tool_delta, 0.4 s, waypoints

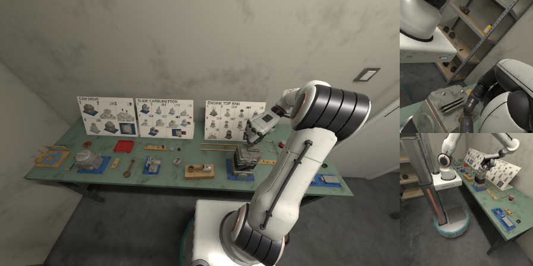R 285 592 422, -20 97 -12, -84 -23 -49, 0, tips 23 52 153, 26 80 156, 9 63 89, -15 61 80, -31 59 73. Base. Head 3 49. Camera 1634, 0 76 65, 100 0 0

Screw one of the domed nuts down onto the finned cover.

R502503499492519431505t501495501i499506501m499498514r501496510l501497509 B500500500
